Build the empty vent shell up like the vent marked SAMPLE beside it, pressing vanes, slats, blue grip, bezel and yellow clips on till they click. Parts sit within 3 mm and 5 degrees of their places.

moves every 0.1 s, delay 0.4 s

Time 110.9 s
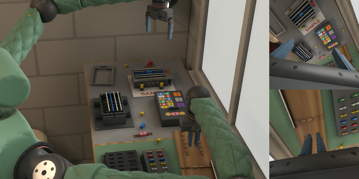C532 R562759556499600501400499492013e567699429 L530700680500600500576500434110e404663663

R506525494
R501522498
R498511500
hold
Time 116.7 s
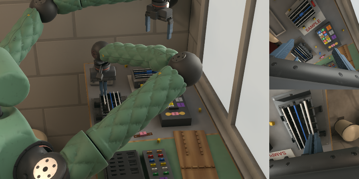C532 R468759645500600500401500484003e543670548 L529700680500600500575500434110e405663663

hold
hold
hold
R501499498
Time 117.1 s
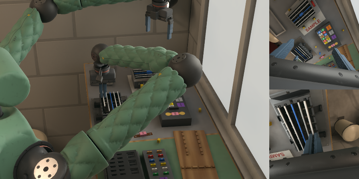C532 R467761645500600500401500484003e542672549 L529700680500600500576500434110e404663663

hold
hold
hold
R500504498
R500509498
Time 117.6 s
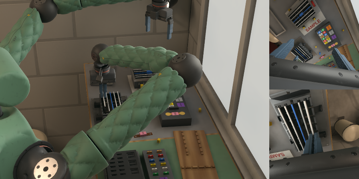C532 R468762645500600500401500484003e543672549 L529700680500600500576500434110e404663663

R500511498
R500510498
R500509498
R500509498
R500509498
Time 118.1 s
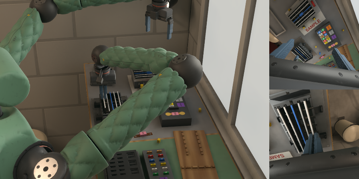C532 R468764644500600500401500484003e543673549 L529700680500600500576500434110e404663663

R500511498
hold
hold
R500507498
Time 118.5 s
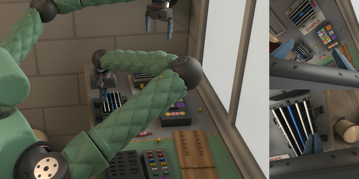C532 R468768644500600500401500484003e543675550 L529700680500600500576500434110e404663663

R500502498
R500499498
R500498498
R500497498
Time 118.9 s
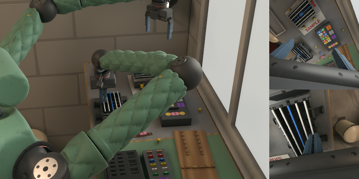C532 R468768644500600501401500484003e543675550 L529700680500600500576500434110e405663663

hold
hold
hold
R500498498500500500500
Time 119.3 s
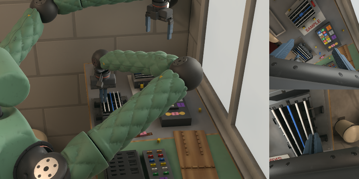C532 R468768644500600501401500484003e544675550 L529701680500600500576500434110e405663663

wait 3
R500498498500500500510
R500498498500500500507
hold
hold
R501495499
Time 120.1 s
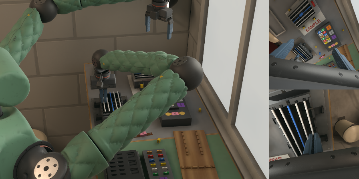C532 R468768644500600501401500484003e544675550 L529700680500600500576500434110e404663663

R503484497499501500500
R511476492499504500500
R526476483500510499500
R540483473501515499514
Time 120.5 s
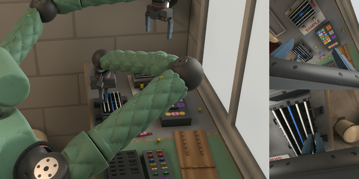C532 R468768644500600501401500484010e544675550 L529700680500600500576500434110e404663663

R549492467500518500500e525498455
R553497465500519500500e525501452
R553498465500520500500e524504451
R552500465500520500500e522507452
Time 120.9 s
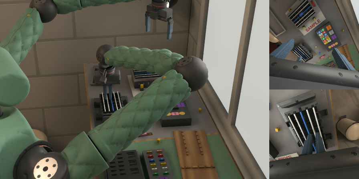C532 R475760639500600500400500494010e547672543 L529700680500600500575500434110e404663663

R546502469499518500500e518508459
R536508475499514500500e514511471
R523518485500509499500
R511526493500505499500
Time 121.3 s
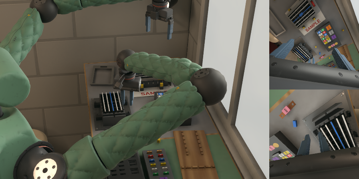C532 R498759625500600501403500522024e557670521 L529700680500600500576500434110e404663663

R502526498
R499519500
R498509500
R499502499
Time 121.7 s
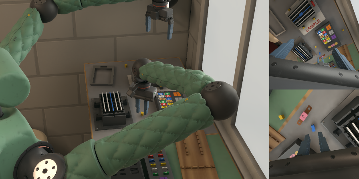C532 R511763616500600501408500539024e563672506 L529700680500600500576500434110e404663663

hold
hold
hold
hold
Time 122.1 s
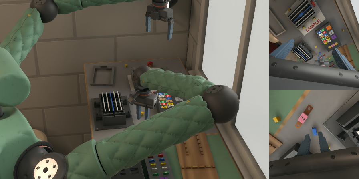C532 R512772616500600500409500540024e565677508 L530700680500600500575500434110e404663663

R497498501
R497498502
hold
hold
R499500499
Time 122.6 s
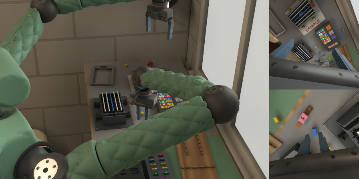C532 R512772616500600500408500540024e565677507 L530700680500600500576500434110e404663663

R499505499
R499511500
R499513500500501500500e500509510
R499512500e500508510
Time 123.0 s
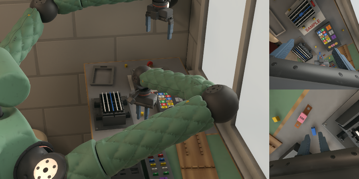C532 R512772616500600500408500540024e564677508 L530700680500600500576500434110e404663663

R499511500e501509509
R499509500
R499505500
R498501500500500500476
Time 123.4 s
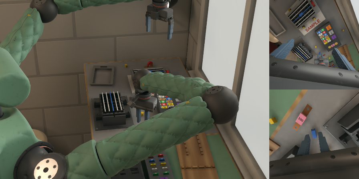C532 R512776616500600500409500541024e565678509 L530700680500600500576500434110e405663663

hold
hold
hold
R499497500 L498500501500500500460
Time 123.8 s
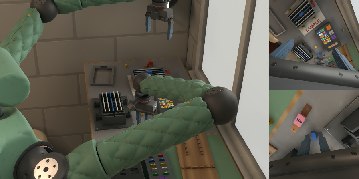C532 R512780616500600500409500541024e565680510 L530700680500600500576500434110e404663663

R499488500 L498506508501501499460
R499476500 L497513518501502499460
R499463500 L496523530502503498460
R497455501500499500500e494484496 L495531540502503497460
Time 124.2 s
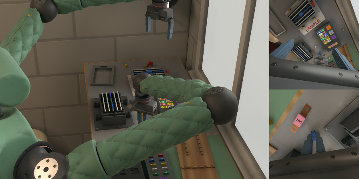C532 R512780616500600500409500541011e565680511 L530700680500600500576500434110e404663663

R489455507500495500500 L494536546503504497467e503528512
R478461515499490500500 L493538549503504497500e504528511
R465477526499484500500 L494538548503504497500e506530510
R456491534500479500500 L495538548503505497500e508532509
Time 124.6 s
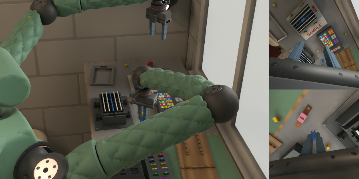C532 R512769616500600501409500541011e564677508 L529708689502600502573500432047e403667666

R449498539500476500500 L495540549504505497500e509534509
R450499537501477500500 L494538549504504496500e508532508
R454501533501479500500 L494538548503504496500
R463503527501483500500 L495537547503504496500
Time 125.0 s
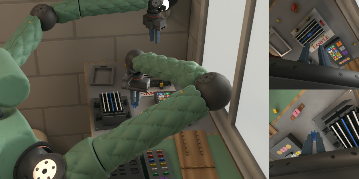C532 R501756624500600500403500524011e560669514 L527725710506600506569500428025e401676671

R477510517500489500500 L496537545503505497500
R489514508501494500500 L496536544503504497500
R496511501 L497535536503503497500e522534498
L498532524502502498500e520529496
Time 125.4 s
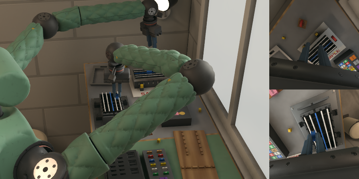C532 R482757640500600500400500492011e550670535 L525742731511599509564500423025e401688675

R500498498500500500500 L498526512502502499500e518524496
L499519504
L499511500
hold
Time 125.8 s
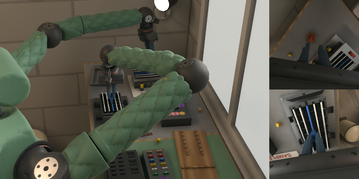C532 R477762643500600500401500484011e547674543 L523758748516598511560500420025e404700677

hold
hold
hold
hold
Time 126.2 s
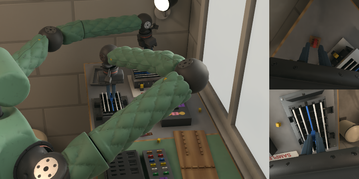C532 R477762643500600500401500484011e547674544 L523766751516598512559500419025e405705678

R501498497
hold
hold
hold
R501503499
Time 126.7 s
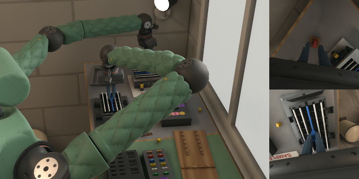C532 R477762643500600500401500484011e547674544 L523766751516598512559500419025e405705678

R501507500
R500508500
R500507499
R500508498
R500508498
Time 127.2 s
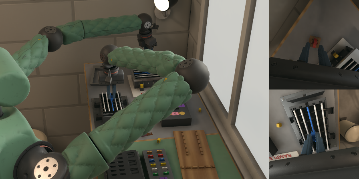C532 R477762643500600500401500484011e548674543 L523766751516598512559500419025e405705678

R500509498
R501512498
R501513498
R501512498
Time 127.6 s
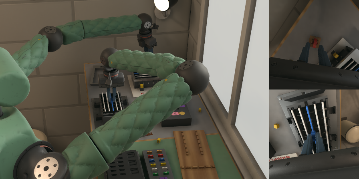C532 R477766643500600500401500484011e548676544 L523766751516598512559500419025e405705678

R501507498e500506504
R501501498e499503503
R501499498
R501497498
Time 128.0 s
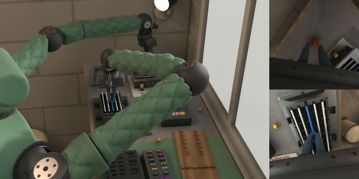C532 R477766643500600501401500484011e548676544 L523766751517598512559500419025e405705677

hold
hold
hold
hold
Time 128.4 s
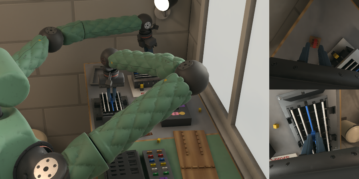C532 R477766643500600500401500484011e548676544 L523767751516598512559500419025e405706677

L500505497
L501512496
L501515495500501499500
L500512496
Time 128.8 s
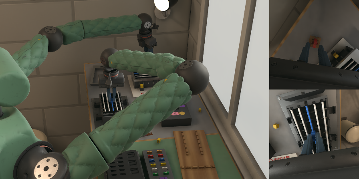C532 R477766643500600500401500484011e548675544 L523766751516598512559500419025e405705678

L499511498
L500509498
L501505498
L500500498500500500476
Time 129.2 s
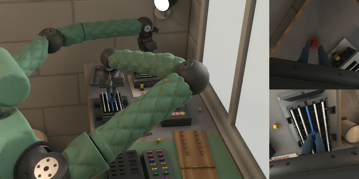C532 R477766643500600500401500484011e548675544 L524770750517598512558500419025e404707678

hold
hold
hold
R501496498500500500510
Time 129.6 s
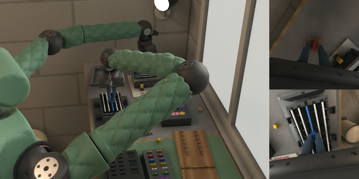C532 R477766643500600500401500484011e548675544 L524775750517598512558500419025e404710679

R501496498500500500507 L500498498
hold
hold
R500498499 L499496499
R502490497500499500500 L499487499
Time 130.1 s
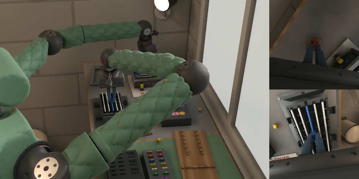C532 R477766643499600500401499484019e548675544 L524775750517598512558499419009e404710679

R506482492500497500500 L500475498
R517482481500491500500 L499462497e516490492
R528487470500485500510 L498454494e513484492
R537493461500480500500 L495455482501502501500
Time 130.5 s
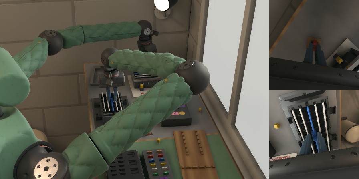C532 R478765643500600500401500483018e548675544 L524774750517598512558499419009e404710679

R540497457500478500500e527514454 L490466467500503501500
R541500456500477500500e526516450 L484480454500505500500
R541499457500477500500e524517449 L480492445499506500500
R541499457499478499500e522519449 L480499441499506500500
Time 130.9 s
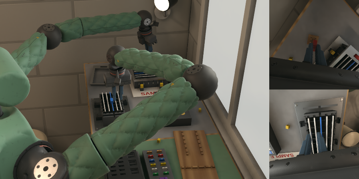C532 R486759634500600500405500468018e553674534 L523759749517598512558500418009e403702678

R543499455499477499500e519518447 L480500439499506500500
R543499455500477500500e516520445 L479500438499506500500
R541499457500478500500e513520447 L479499439499506500500
R536502462499480500500e510519455 L479500439499506501500
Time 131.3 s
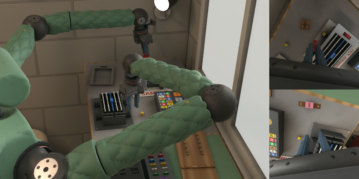C532 R501759619499600501419500442028e564678511 L518752732518598512553501415009e388693681

R529506469499483500500e507517465 L480500439499506501500
R519516480500488500500e505517480 L479501439499506500500
R510524490500494499500 L479500440499506500500
R503524496 L479500440499507500500
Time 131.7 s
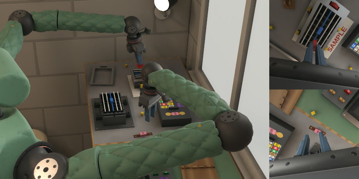C532 R522759598500600501445500417028e571685486 L508752704519598510544500410009e373688684

R500521499 L478501439499507501500e494496499
R499511500500500500500 L479500440499506501500e497494498
L479498438500506500500e499495498
L479499439500506500500e501497499
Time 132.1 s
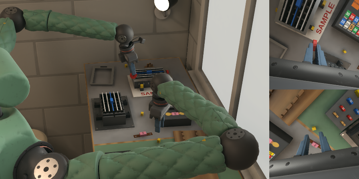C532 R529765591500600501458500409028e574692474 L501752681520598508538500407009e364685684

R498498500 L479499438499506500500e503496499
L480499441499506500500e507496498
L480501443499506500500e508496498
L483506451499505500500e510499499
